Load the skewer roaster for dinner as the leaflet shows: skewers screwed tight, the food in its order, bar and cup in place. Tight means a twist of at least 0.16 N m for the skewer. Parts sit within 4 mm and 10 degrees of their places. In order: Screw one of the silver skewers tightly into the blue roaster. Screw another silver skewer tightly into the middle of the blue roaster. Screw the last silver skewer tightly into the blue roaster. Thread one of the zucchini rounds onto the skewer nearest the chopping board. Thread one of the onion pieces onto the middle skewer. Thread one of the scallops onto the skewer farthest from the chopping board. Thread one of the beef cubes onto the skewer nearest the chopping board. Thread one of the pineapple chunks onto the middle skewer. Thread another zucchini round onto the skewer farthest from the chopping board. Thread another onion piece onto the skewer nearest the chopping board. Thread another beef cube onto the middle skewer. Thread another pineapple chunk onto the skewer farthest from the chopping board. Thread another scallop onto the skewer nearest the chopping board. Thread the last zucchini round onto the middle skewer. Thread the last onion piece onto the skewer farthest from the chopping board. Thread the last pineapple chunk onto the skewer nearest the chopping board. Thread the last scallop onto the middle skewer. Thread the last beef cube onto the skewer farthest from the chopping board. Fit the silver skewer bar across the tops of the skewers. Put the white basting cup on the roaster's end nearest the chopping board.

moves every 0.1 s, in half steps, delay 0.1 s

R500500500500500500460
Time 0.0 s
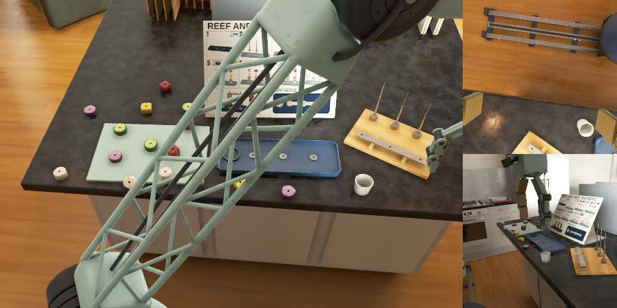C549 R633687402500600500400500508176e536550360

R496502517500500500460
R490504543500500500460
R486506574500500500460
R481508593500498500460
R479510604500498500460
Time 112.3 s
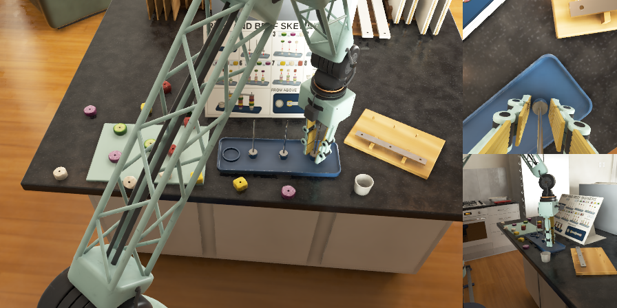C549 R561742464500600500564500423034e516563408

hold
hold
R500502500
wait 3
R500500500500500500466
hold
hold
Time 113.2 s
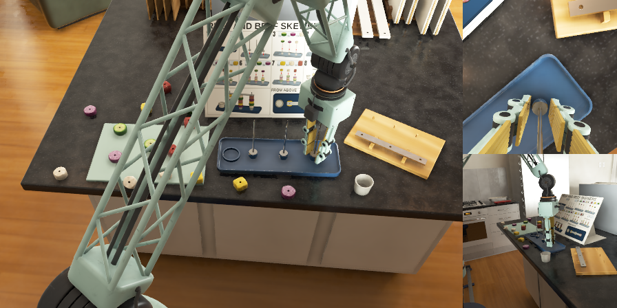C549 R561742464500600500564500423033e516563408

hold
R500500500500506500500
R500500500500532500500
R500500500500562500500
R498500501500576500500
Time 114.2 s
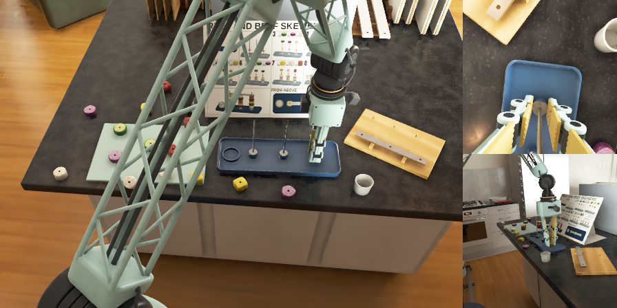C549 R561742464501600500494500400026e516563408

R498500501501578502500
R498500501500578500500
R499500503500580500500
R499500503500578500500
R501500502503578501500
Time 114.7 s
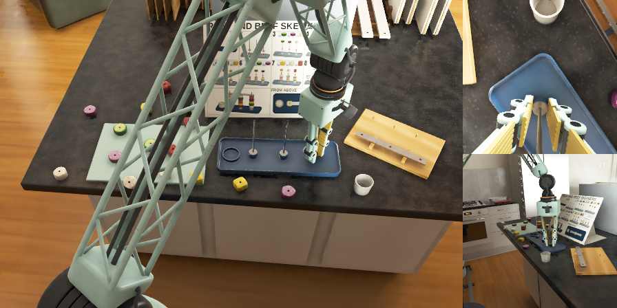C549 R561742463501600500423500436026e516563409

R499500503503580501500
R501500502502580499500
R499500503500578500500
R501500502500578500500
R501500502503578501500
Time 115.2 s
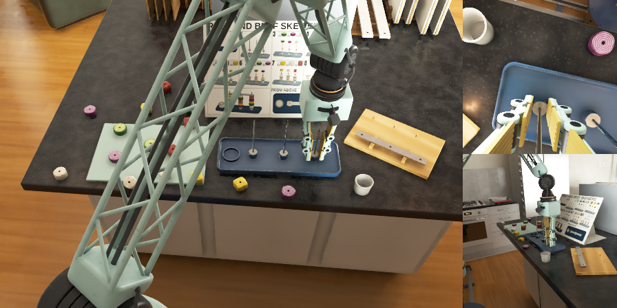C549 R561742463501600500400501503026e516563409

R501500502503578501500
R501498502500580500500
R501498502500580500500
R501498502502578499500
R501498502502578499500
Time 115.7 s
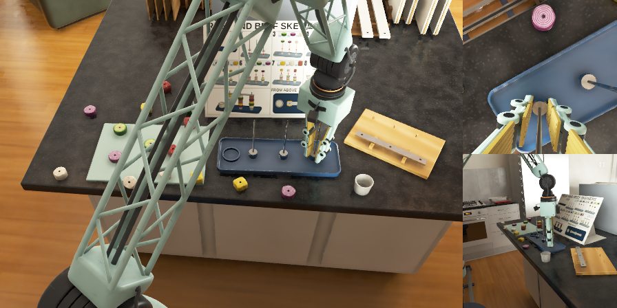C549 R561742464500600499428501570026e516563409

R501498502500578500500
R501498502501578502500
R501498502502578499500
R501498502502578499500
R501498502502578499500
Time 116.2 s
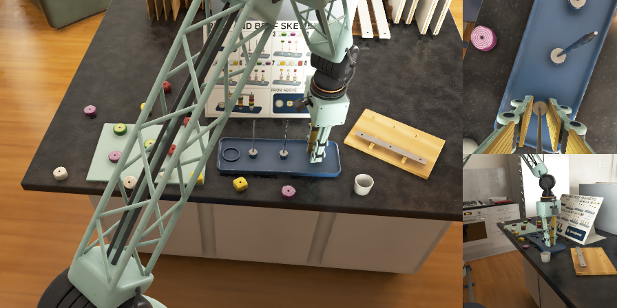C549 R561742464500600500493500600026e516563409

R500498500500580500500
R500498500500580500500
R500498500502578499500
R500498500503578501500
R500498500501578502500
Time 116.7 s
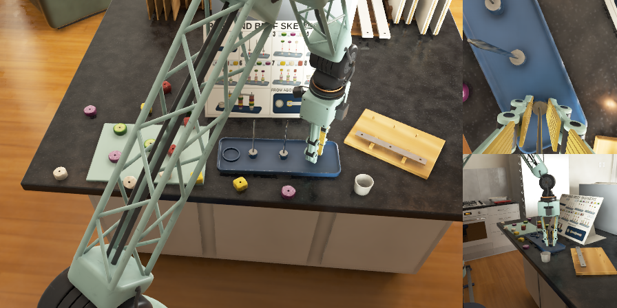C549 R561742464501600500562500579026e516563409

R500498500500578500500
R500498500499580498500
R500498500500578500500
R500498500503578501500
R500498500502578499500
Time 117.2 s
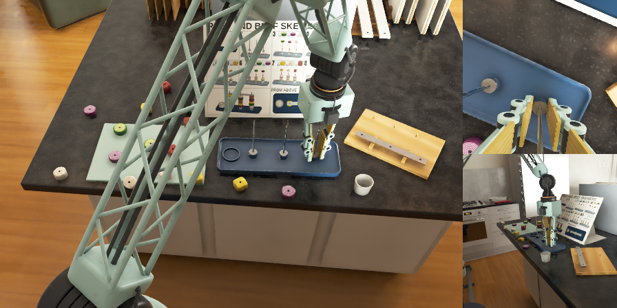C549 R561742464500600499599500517025e516563409

R500498500500578500500
R500498500498574501500
R500498500500546500500
R500500500502516499500
hold
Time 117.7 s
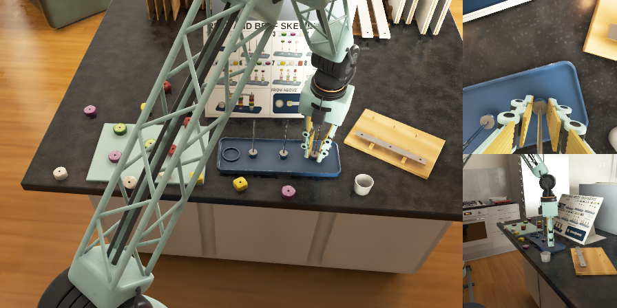C549 R561742464500600500589500455025e516563409

hold
R500498500498500501510
R500498500500500500509
R500498500500500500500
R500500500
